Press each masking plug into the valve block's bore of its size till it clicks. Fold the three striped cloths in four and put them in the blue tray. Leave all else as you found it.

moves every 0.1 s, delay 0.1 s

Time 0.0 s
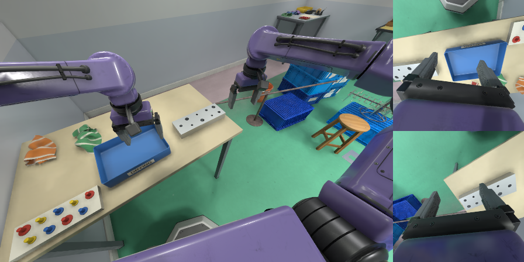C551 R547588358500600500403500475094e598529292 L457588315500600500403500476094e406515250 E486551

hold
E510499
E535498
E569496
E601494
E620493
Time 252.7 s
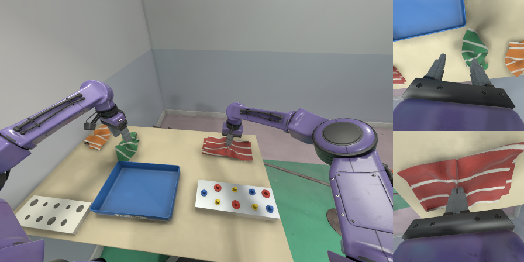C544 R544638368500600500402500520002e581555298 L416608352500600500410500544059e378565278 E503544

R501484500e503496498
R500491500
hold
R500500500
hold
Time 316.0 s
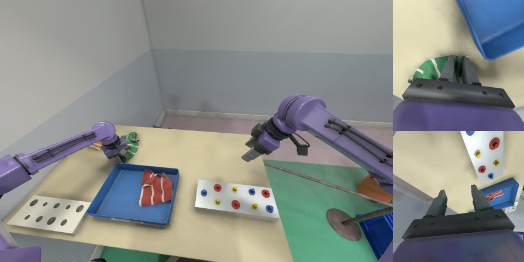C544 R546598324469594515456500410058e625574266 L405647347500600500426500433023e373573272 E503544

L499503500
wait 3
L499504500
hold
hold
L499503500
hold
hold
L499504500
hold
hold
L499503500
hold
hold
L499504500
hold
hold
L499503500
hold
hold
L499504500
hold
hold
L499503500
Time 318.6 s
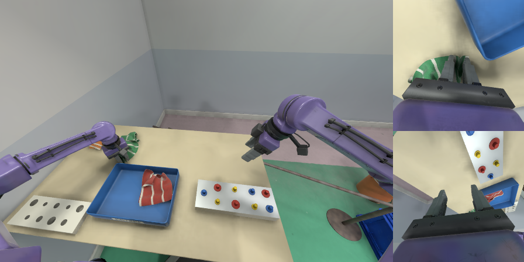C544 R546598324469594515456500410058e625574266 L405647347500600500426500433023e373573272 E503544

hold
hold
L499504500
hold
hold
L499503500
hold
hold
L500504500
hold
hold
L499503500
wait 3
L499504500
hold
hold
L499503500
L499503500500500500495
hold
hold
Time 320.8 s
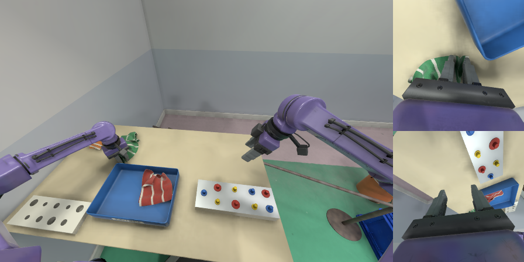C544 R546598324469594515456500410058e625574266 L405647347500600500426500433023e373573272 E503544

L500504500
L500504500499500500495
hold
L499503499
hold
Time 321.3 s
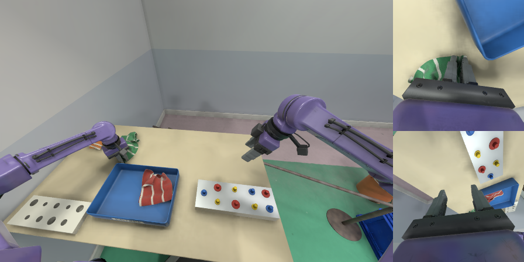C544 R546598324469594515456500410058e625574266 L405647348500600500426500433014e374573272 E503544

L499504499500500500496
hold
L500503500500500500497
hold
L500504500499500500504
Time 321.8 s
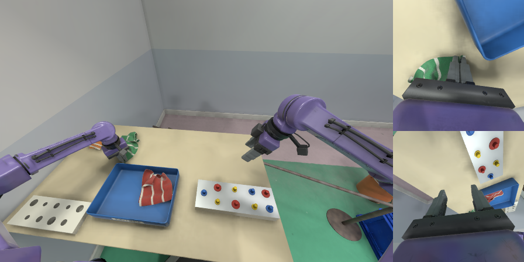C544 R546598324469594515456500410058e625574266 L404647347500600500426500433005e373573272 E503544

hold
L499503500500500500497
hold
L499503500500500500504
hold
